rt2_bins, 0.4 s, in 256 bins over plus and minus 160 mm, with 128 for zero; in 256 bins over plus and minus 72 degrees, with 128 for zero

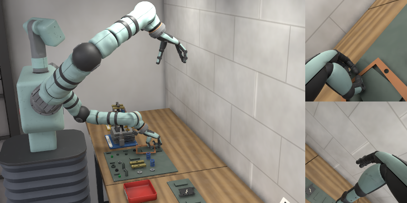R 484 -284 1464, 0 0 -100, 100 0 0, 81, tips 13 -10 103, 18 89 104, 3 90 105. L 525 176 891, 5 -9 -99, -98 16 -7, 0, tips 14 -29 90, 16 -45 92, 5 -36 59. Base. Camera 85 -1639 1756, 22 93 -30, 97 -24 -3

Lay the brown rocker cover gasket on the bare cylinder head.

0 128 128 128 128 128 128 0 128 128 128 128 128 128 128 128 128 128 128 133 128 128 128 254 128 128 128 128 128 128 128 128 128 128 128 128
